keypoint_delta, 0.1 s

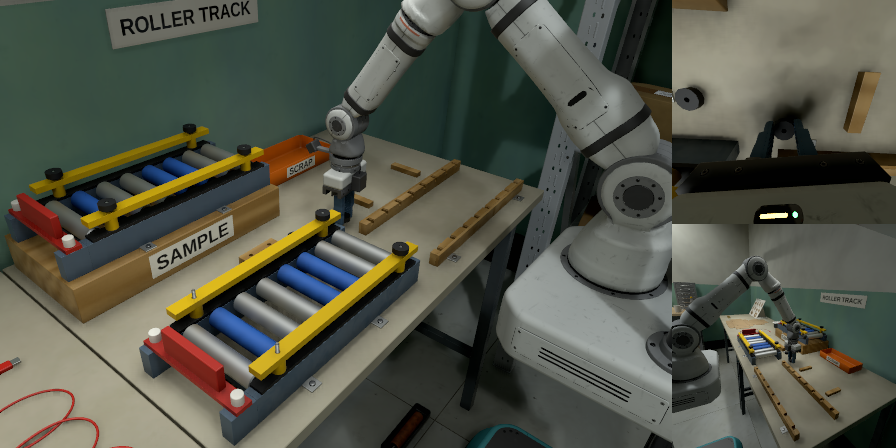R 32 600 1014, 0 100 0, 51 0 86, 28. Base. Camera 622, 1 52 85, 100 -2 0

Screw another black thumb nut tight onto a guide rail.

R496446493507500507493501494 B500500500
